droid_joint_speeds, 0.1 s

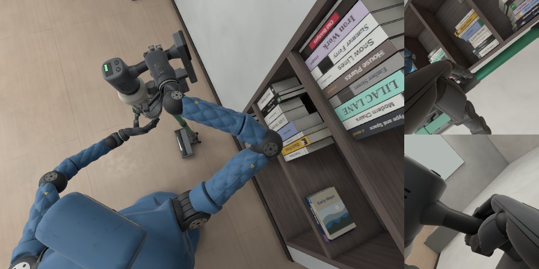R joints -13 120 53 121 48 -54 70, 620 -296 1159, 69 -9 -71, 72 9 69, 2, tips 16 35 120, 24 54 123, 6 53 121, -13 53 119. L joints 79 0 -111 55 -126 -43 114, 612 -201 755, 73 -67 11, 68 72 -13, 96, tips 17 13 122, 29 -106 123, 6 -107 125, -18 -107 121. Torso joints 199. Camera 150 -235 1776, 25 -19 -95, -37 -93 8

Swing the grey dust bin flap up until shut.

[0.00, 0.00, 0.00, 0.00, 0.00, 0.00, 0.00, 1.00, 0.000, 0.000, 0.000, 0.000, 0.000, 0.000, 0.000, 0.000, 0.000, 0.000, 0.000, 0.000, -0.10, 0.07, 0.13, 0.00, 0.06, -0.24, -0.06, 0.00, 0.000, 0.000, 0.000, 0.000, 0.000, 0.000, 0.000, 0.000, 0.000, 0.000, 0.000, 0.000, 0.000]
